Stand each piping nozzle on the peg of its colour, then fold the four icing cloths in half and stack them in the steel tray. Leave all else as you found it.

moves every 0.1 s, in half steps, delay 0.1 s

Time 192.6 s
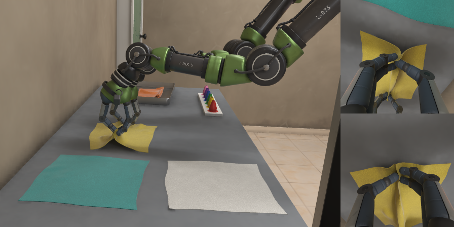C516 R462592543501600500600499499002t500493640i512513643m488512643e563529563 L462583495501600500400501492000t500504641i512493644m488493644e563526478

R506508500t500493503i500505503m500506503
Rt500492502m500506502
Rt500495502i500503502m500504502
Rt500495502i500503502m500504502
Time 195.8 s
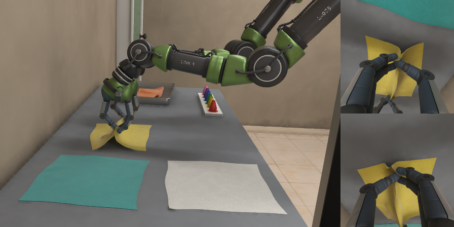C516 R462586543500600500600500499000t500496640i512506644m488506644e564529563 L462581495500600500400500492000t500504641i512493644m488493644e564527478

R498468502 L502490500
R500470500498500502500 L504490498
R502474500 L504492498500498502500
R502482500 L504494498
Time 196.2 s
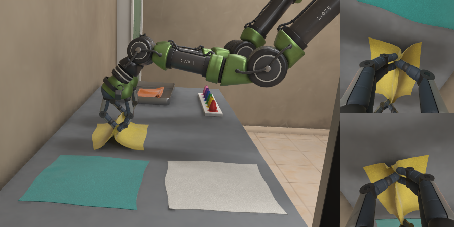C516 R461582543500600500600500499000t500496640i512506644m488506644e564529563 L462580495500600500400500492000t500504641i512493644m488493644e564527478

R502488500500500500500 L504496500
hold
hold
hold
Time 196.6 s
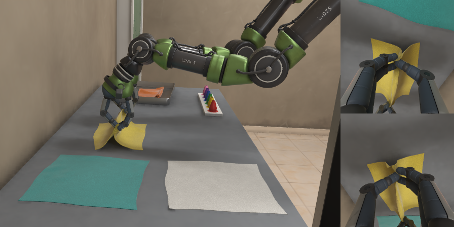C516 R461579543499600499600501499000t500496640i512506644m488506644e564529563 L462579495500600500400500491000t500504641i512493644m488493644e565527478

R502496500 L502496500
R502492500 L502492500
R502486500 L502486500
R502480500 L502480500
R502472500 L502472500
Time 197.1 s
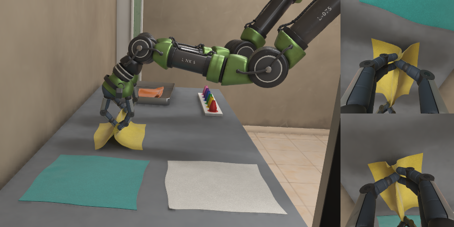C516 R461579543500600500600500499000t500496640i512506644m488506644e564529563 L462578495500600500400500491000t500504641i512493644m488493644e565527478

R502466500 L502466500
R502460500 L504462498
R502458500 L502458500
R502456500 L504458500
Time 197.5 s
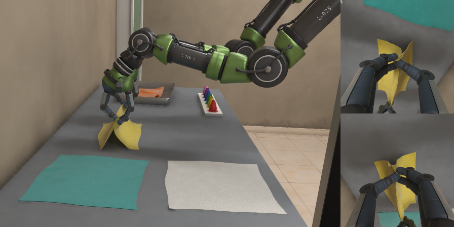C516 R461574543500600500600500499000t500496640i512506644m488506644e563529563 L462574495500600500400500491000t500504641i512493644m488493644e565527478

R502456500500500502500 L502456500500502502500
R502456500500500504500 L504456500500502504500
R502456500500500506500 L502454500500502506500
R502456500500500506500 L504456498500500506500
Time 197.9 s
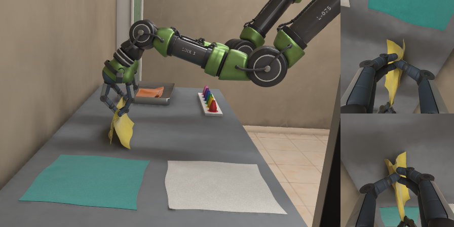C516 R461567543499600499600501499000t500496640i512506644m488506644e563528563 L462567495499600500400499491000t500504641i512493644m488493644e564527478

R500456500500500506500 L502456498500500506500
R498456498500500506500 L498456498500500506500
R494456498502500506500 L494458498500500506500
R490456496502500508500 L490458496500500508500
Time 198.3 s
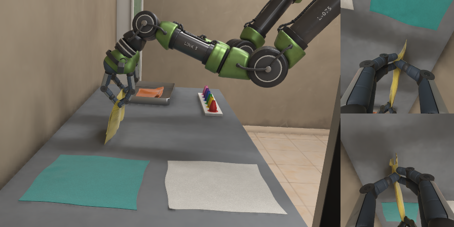C516 R461560543495600499600505498000t500496640i512506644m488506644e563528563 L462560495495600500400495492000t500504641i512493644m488493644e565527478

R486458493500500508500 L488460494500500508500
R484462491500500508500 L484462491500500508500
R482464491500502506500 L480464491500500506500
R478468491500502506500 L478468491500500506500
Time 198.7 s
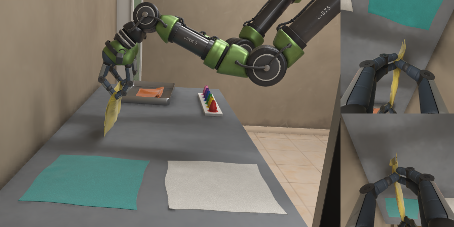C516 R459554542491600500600509498000t500496640i512506644m488506644e561527562 L460554494491600500401491492000t500504641i512493644m488493644e564526478

R478472491500500506500 L478472491500500506500
R480476491500500506500 L480476493500500506500
R482480493 L484478493
R488482496500500504500 L488484496500500504500
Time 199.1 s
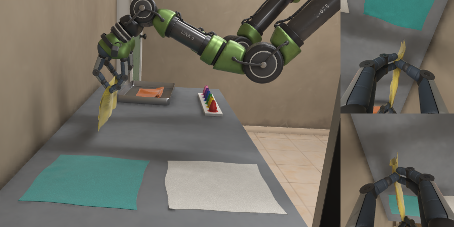C516 R455550541488599500599512498000t500496640i512506644m488506644e558525561 L456549492488599500401488492000t500504641i512493644m488493644e561524478

R492488498 L494488496
R498494498
L500496498
hold
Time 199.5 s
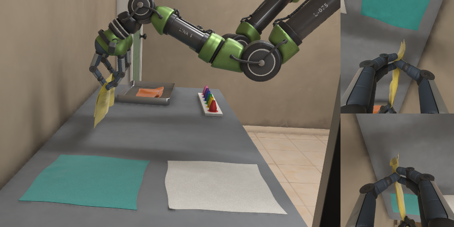C516 R453547540486599500599514498000t500496640i512506644m488506644e557523561 L454547492487599500401487492000t500504641i512493644m488493644e560523478

R502498500
L502498500
hold
hold
hold
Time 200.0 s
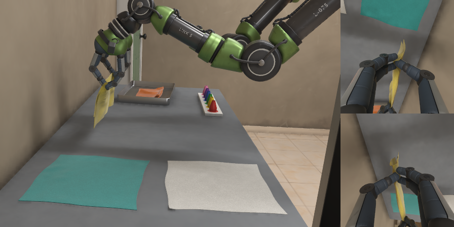C516 R453547540486599500599514498000t500496640i512506644m488506644e557523561 L454547492486599500401487492000t500504641i512493644m488493644e560523478

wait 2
B500496499
B500489498
B501481498
B501473497
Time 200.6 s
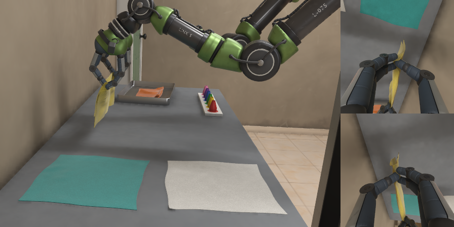C516 R453547542486599500599514498000t500496640i512506644m488506644e557523563 L454547494486599500401487492000t500504641i512493644m488493644e560523480

B501465495
B501458494
B501452493
B501447492
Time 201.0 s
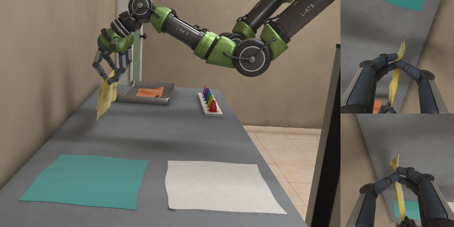C516 R452547561486599500599514496000t500496640i512506644m488506644e557523578 L453547513486599500401487493000t500504641i512493644m488493644e558523495

B502442491
B502437491
B502433491
B502431490
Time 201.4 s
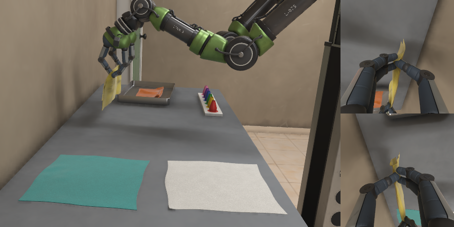C516 R451547591486599500599514494000t500496640i512506644m488506644e556523603 L451547542487599500401487496000t500504641i512493644m488493644e556523521

B502429490
B502428490
B502428490
B502429489
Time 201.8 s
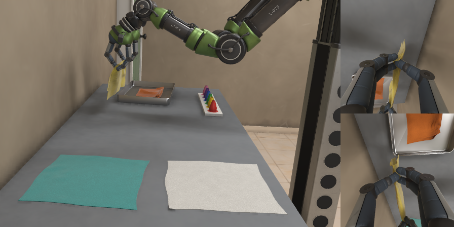C516 R452547627486599500599514491000t500496640i512506644m488506644e557523635 L450547578487599500401487499000t500504641i512493644m488493644e554523553

B502431490
B502434491
B501438491
B501442491
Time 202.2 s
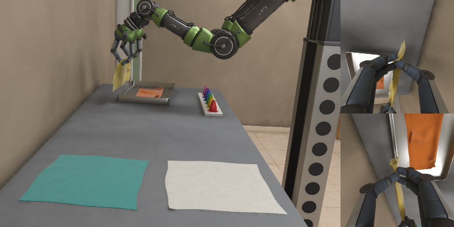C516 R453547661486599501598513488000t500496640i512506644m488506644e559523667 L450547613487599501401487502000t500504641i512493644m488493644e553523584

B501447492
B502453493
B501460494
B501467496
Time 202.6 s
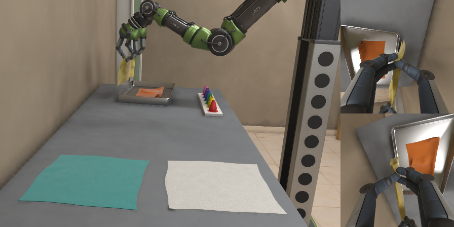C516 R455547687486599501598514486000t500496640i512506644m488506644e561523691 L451547639486599501401486504000t500504641i512493644m488493644e554523609

B501474497
B501482497
B500490498
hold
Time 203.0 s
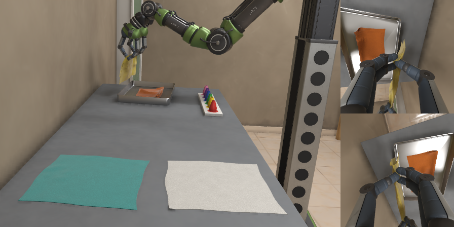C516 R456547699486599501598514485000t500496640i512506644m488506644e562523704 L451547650487599501401487505000t500504641i512493644m488493644e554523621

hold
hold
hold
hold
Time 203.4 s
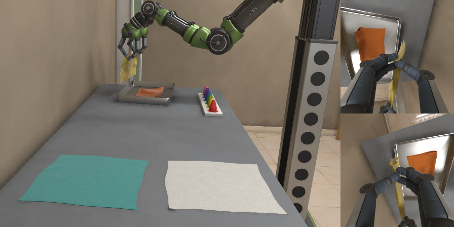C516 R456547698486599501598514485000t500496640i512506644m488506644e562523705 L451547650487599501401487505000t500504641i512493644m488493644e554523622

hold
hold
hold
hold
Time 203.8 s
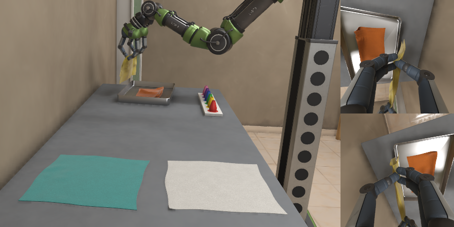C516 R456547699487599501598514485000t500496640i512506644m488506644e562523705 L451547650487599501401487505000t500504641i512493644m488493644e554523622

R504498498 L504498498
R504500498 L506500497
R508502495 L508502495
R509504493 L509504491
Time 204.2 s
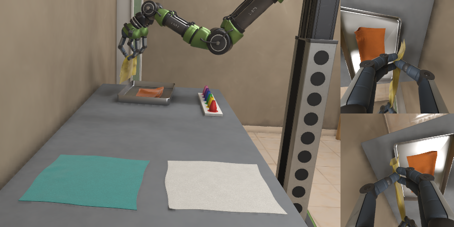C516 R456547698487599501598514485000t500496640i512506644m488506644e562523705 L451547650487599501401486505000t500504641i512493644m488493644e554523622

R513506489 L513506489
R517508484 L517508484
R518510482 L518510482
R520510482 L520510480
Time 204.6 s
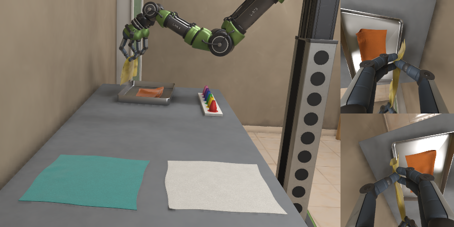C516 R458549696487599501598513485000t500496640i512506644m488506644e564525704 L453549648487599501401487505000t500504641i512493644m488493644e556525621

R520514482 L520514482
R520518482 L520518482
R519522484 L519520484
R517522486 L519526486
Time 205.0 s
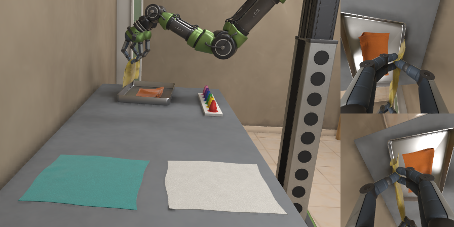C516 R461551693486599501598514485000t500496640i512506644m488506644e566527703 L456551645486599501401486505000t500504641i512493644m488493644e559527619

R517526490 L517526490
R516528494 L516528494
R514530497 L514530497
R514530499 L514530499
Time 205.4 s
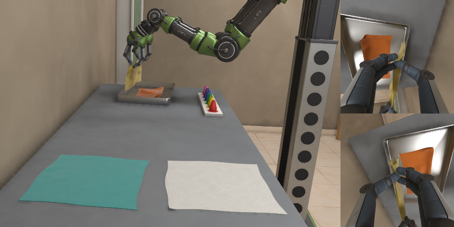C516 R463556692487599501598514485000t500496640i512506644m488506644e569529703 L458556644487599501401487505000t500504641i512493644m488493644e562530618

R516530498500500504500 L516530498500500504500
R518528498501500506500 L520528498501500506500
R522526498501500508500 L522526498501500508500
R526524498501500508500 L526524498501500508500
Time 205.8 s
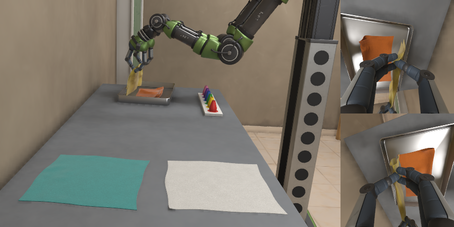C516 R465561692485599502598515485000t500496640i512506644m488506644e573531703 L461561643485599502401485505000t500504641i512493644m488493644e565532617

R526522498501500508500 L526522500501500508500
R526522498501498508500 L528522499501500508500
R526522500501498508500 L528522499501500508500
R528522499501500508500 L528522497501498508500
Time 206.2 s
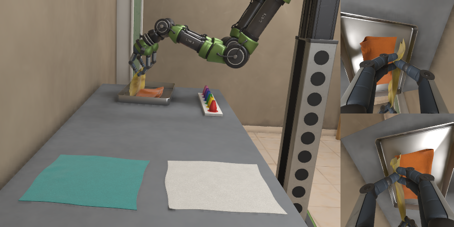C516 R469565691480598502597520485000t500496640i512506644m488506644e579534704 L464565643480598502402480505000t500504641i512493644m488493644e571535616

R528522499501500508500 L528522497501498508500
R528520497501500508500 L528520497501498508500
R528522497501500508500 L530522497501500508500
R528522497501500508500 L528522497501500508500
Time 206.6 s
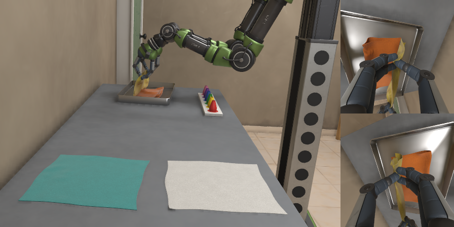C516 R473568691476597502596524486000t500496640i512506644m488506644e585538704 L468568643476597502403476504000t500504641i512493644m488493644e578539614

R528522497501500508500 L528522497501500508500
R528522497501498508500 L528522497501500508500
R528522497501498508500 L528522499501500508500
R528522499501500508500 L530522497501500508500
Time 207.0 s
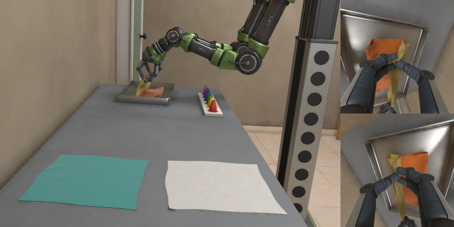C516 R477572690472596503595528486000t500496640i512506644m488506644e592540705 L473572642472596503404472504000t500504641i512493644m488493644e584541612

R528522497501500508500 L528522499501500508500
R528522497501500508500 L528522497501500508500
R526522498501500508500 L526522498501500508500
R526524498501500508500 L526524498501500508500
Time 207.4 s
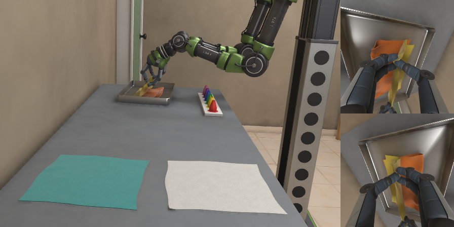C516 R481576690468595503594532486000t500496640i512506644m488506644e598542706 L477576642468595503405468504000t500504641i512493644m488493644e591543610

R526524498501500508500 L528524497501498508500
R526524498501498508500 L528522497501498510500
R526522500501498508500 L528522499501500508500
R526522500501498510500t500518490 L526522500501500508500
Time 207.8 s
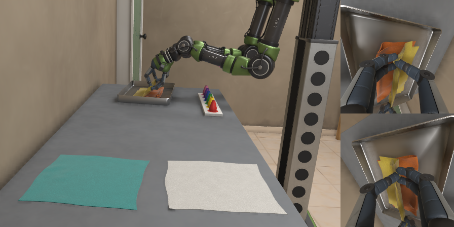C516 R485580690464593503592536487000t500496640i512506644m488506644e604544707 L481580642463593503407463503000t500504641i512493644m488493644e597544608

R526522498501500508500 L526522500501500508500
R524522498501500508500m500484492 L524522498501500508500
R524520498501500506500i500483492 L524522498501500506500
R522518498t500518489 L520518498500500504500
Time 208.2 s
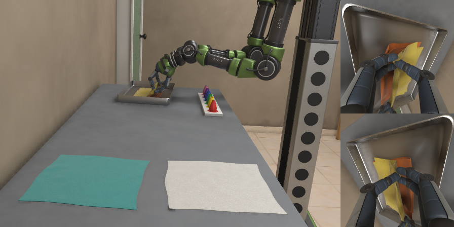C516 R488583690459591504590541487000t500497641i512507644m488506644e610545709 L484583642459591504409459503000t500504641i512493644m488493644e602545606

R518516498 L518516498
R514512499500500502500m500483491 L514512499500500502500
R510510499 L512510499
R508506499
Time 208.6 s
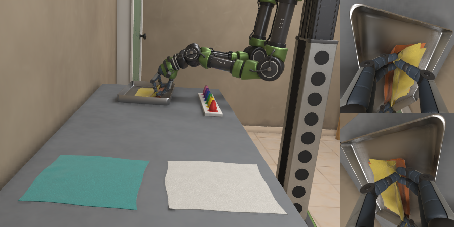C516 R491586689458591504590542488000t500497641i512506644m488506644e613545709 L487586641458591504409458502000t500504641i512493644m488493644e606545605

hold
L504500500
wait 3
R500496502 L500496500
R498494502 L496494500500498500500
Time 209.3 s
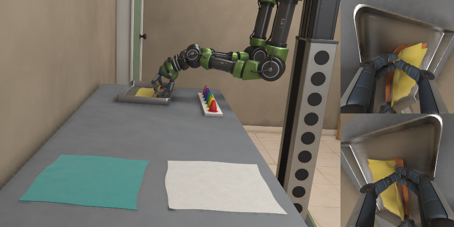C516 R492587689458591504590542488000t500497641i512506644m488506644e614545710 L488587641458591504409458503000t500504641i512493644m488493644e607545605

R492488501 L492488501
R488484501498502500500 L486484501
R482478502 L482478502
R480474502 L478474502
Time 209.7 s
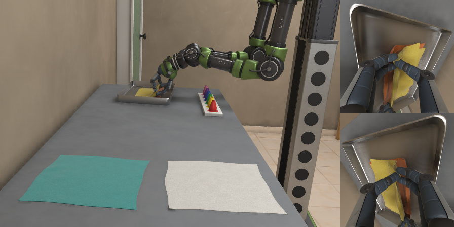C516 R490585689458591504590542487000t500497641i512506644m488506644e613545709 L486585641458591503409458502000t500504641i512493644m488493644e605545605

R476470502 L474470502500502500500
R474470502 L472468503
R474468502 L472468503
R474468502500502500500 L472468503
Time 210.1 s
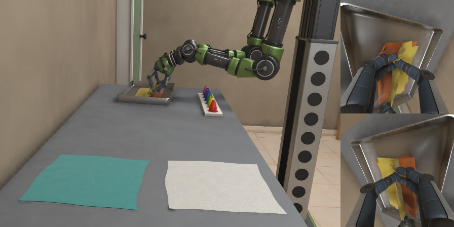C516 R486581690458591503590542486000t500497641i512506644m488506644e609545709 L482581642458591504409458502000t500504641i512493644m488493644e601545607

R474468502 L472468503
R474468502 L472468503500502502500
R474468502 L472468503
R474468502 L472468503
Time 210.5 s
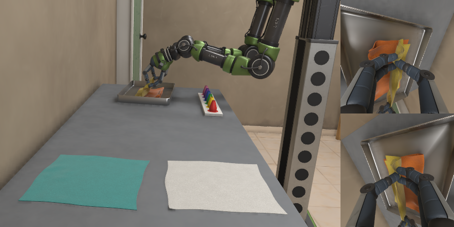C516 R481576690458591504590542486000t500497641i512506644m488506644e604544708 L477576642458591504409458503000t500504641i512493644m488493644e597544608

R474468502 L472468503
R474468502500502500500 L472468503500502500500
R474468502 L472470503
R476470502i500483491 L474470502
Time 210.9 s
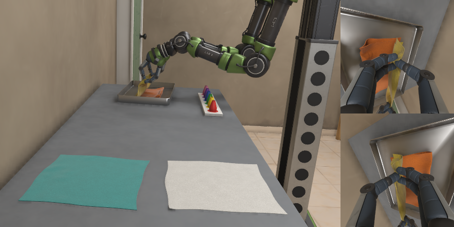C516 R477571691458591504590542485000t500497641i512506644m488506644e600543707 L472571643458590504410458504000t500504641i512493644m488493644e592543610

R478474502 L476472502
R482476502 L480474502
R486482501 L486482501
R492486501 L492486501
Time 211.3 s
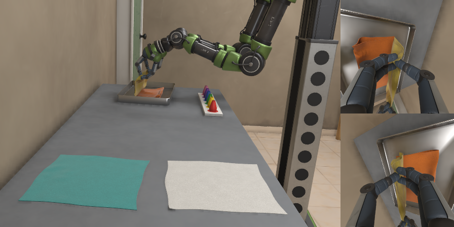C516 R473567691458591504590542485000t500497641i512506644m488506644e595541706 L468567643458591505409458504000t500504641i512493644m488493644e588542611

hold
R502498502 L502498500
R508504501500502502500 L506504501500502500500
R512508501 L508508501
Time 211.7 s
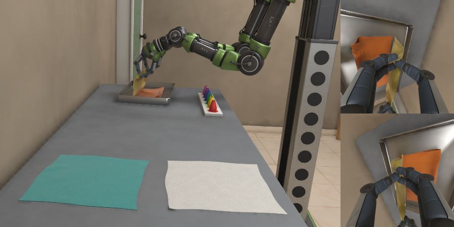C516 R472566691458591504590542485000t500497641i512506644m488506644e594541706 L467566643458591505409458504000t500504641i512493644m488493644e586542612

R516512498 L512512501
R518514498500502500500 L514516499500502500500
R520518498 L516518498
R522520498502504500500 L518520498500504500500
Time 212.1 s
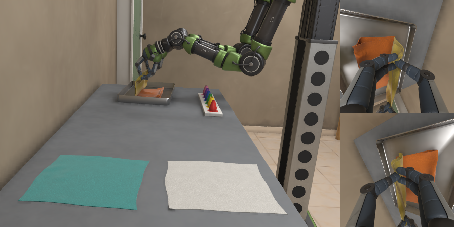C516 R474568691458591505589542484000t500497641i512506644m488506644e596542706 L469568643458591505409458505000t500504641i512493644m488493644e588542611

R524522498 L518520498
R524522498500504500500 L520522498
R524522498 L520522498500502500500
R524522498 L520522500
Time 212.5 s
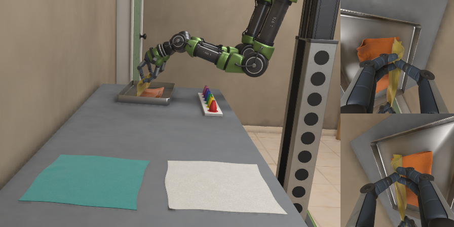C516 R478572691458591506589542482000t500497641i512506644m488506644e599543706 L471572643458591506409458506000t500504641i512493644m488493644e591543610

R524522498500502500500 L520522500500504500500
R524522498500504500500 L520522498
R524522498 L520522498500504500500
R524522500 L518522498
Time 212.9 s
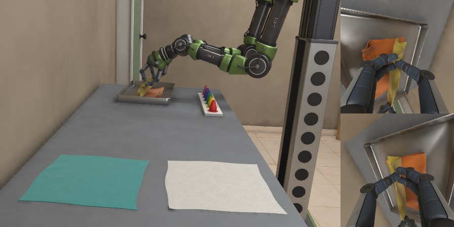C516 R481576690458591506589542481000t500497641i512506644m488506644e603543707 L474576643458591506410458508000t500504641i512493644m488493644e594544609

R524522498500502500500 L520524498
R524522500 L520524500500502500500
R524524498500504500500 L520522500500504500500
R524522500 L518522498
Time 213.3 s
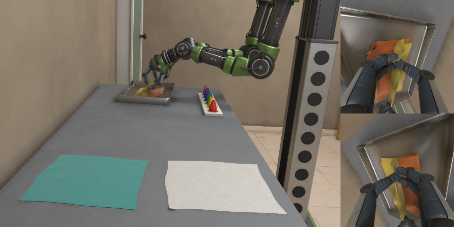C516 R485580690458591507588542480000t500497641i512506644m488506644e606544707 L477580643458591507410458509000t500504641i512493644m488493644e597544608

R524522498500504500500 L518522498500504500500
R524522498 L518522498
R522520498500502500500 L518520498
R520518498500502500500 L518518498500502500500
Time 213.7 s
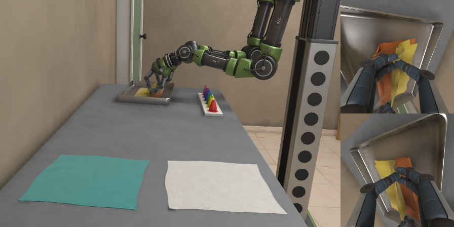C516 R489583690459591508588542478000t500497641i512506644m488506644e609545708 L480583643459591508410458511000t500504641i512493644m488493644e599545607

R518516498 L516516498
R516514498500502500500 L512514501
R512512499 L510510501500502502500
R510506501
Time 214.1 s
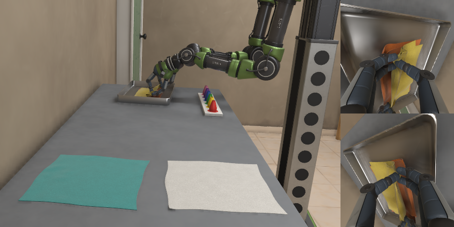C516 R491586690459591508588542477000t500497641i512506644m488506644e612545709 L482586642459591508410458512000t500504641i512493644m488493644e602545606

hold
R504500500 L502500500
hold
hold
hold
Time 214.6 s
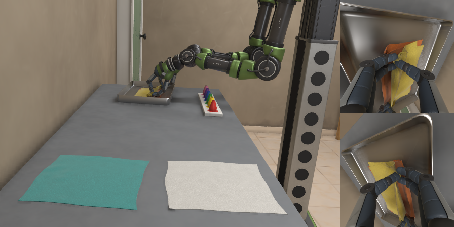C516 R492587690459591508588542477000t500497641i512506644m488506644e612545709 L482587643458590508410457512000t500504641i512493644m488493644e603545606

L504498500500500498500
L506498499
R502498500500498500500 L508498499500498498500
R502498500500496500500 L512500499500496500500
R502498502500494500500 L514500499500494500500
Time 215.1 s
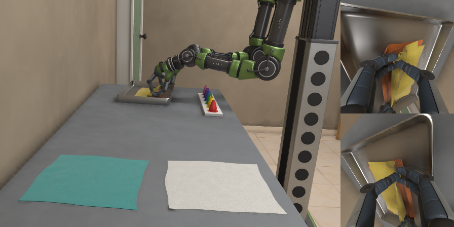C516 R492587690459591508588542477000t500497641i512506644m488506644e612545709 L483587642459591508410458512000t500504641i512493644m488493644e603545606

R504500502500494500500 L516500496500494500500
R504500502500492500500 L516498496500492500500
R504500500500492502500 L516498498500492500500
R502498500500492502500 L514498499498492500500
